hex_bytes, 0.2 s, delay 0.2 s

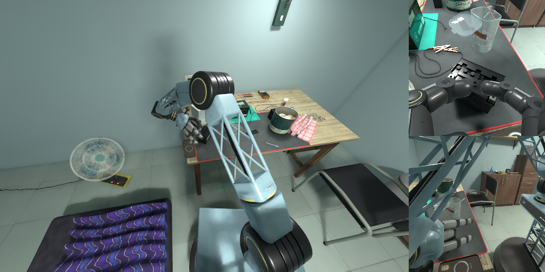R -23 636 646, 87 49 -4, -3 -2 -100, 11, tips 0 -19 158, 30 117 164, 0 16 160, -30 118 162. Base. Head 2 48. Camera 1497, 0 74 67, 100 0 0

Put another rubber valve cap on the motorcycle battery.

8097FA8047ED4EC7EFEDF80080080080081C7F6800800800800800800800800800800800
